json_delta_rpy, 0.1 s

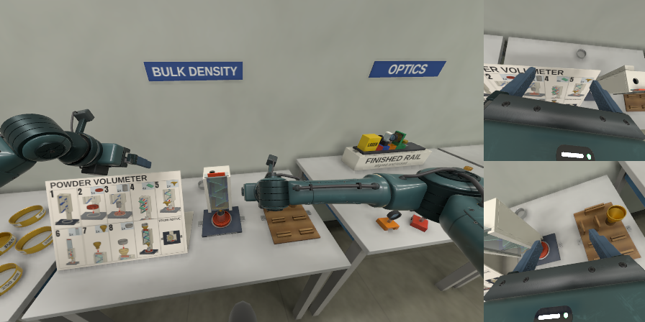R 523 -56 226, 74 5 -67, 6 -100 0, 90. L 507 336 344, 70 -1 -72, -2 -100 -1, 106. Base. Camera 118 0 606, 84 0 -54, 0 -100 0

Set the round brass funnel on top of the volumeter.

{"right": {"position": {"x": 10.4, "y": -18.5, "z": -12.6}, "rotation": {"roll": 0.2, "pitch": 0.5, "yaw": -0.6}}}
